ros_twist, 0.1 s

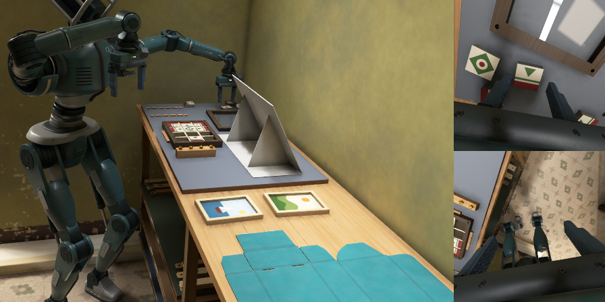R 398 -124 1175, 0 0 -100, 0 -100 0, 110. L 248 730 930, 1 -1 -100, -53 -85 0, 59. Base. Camera 1409 -1195 1590, -47 80 -38, 84 53 8

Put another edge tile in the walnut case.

right_twist: {linear: {x: 0.000, y: 0.000, z: 0.000}, angular: {x: 0.00, y: 0.00, z: 0.00}}
right_gripper: {position: 0.110}
left_twist: {linear: {x: -0.003, y: 0.002, z: 0.002}, angular: {x: 0.00, y: 0.00, z: 0.00}}
left_gripper: {position: 0.059}
cmd_vel: {linear: {x: 0.000, y: 0.000}, angular: {z: 0.00}}
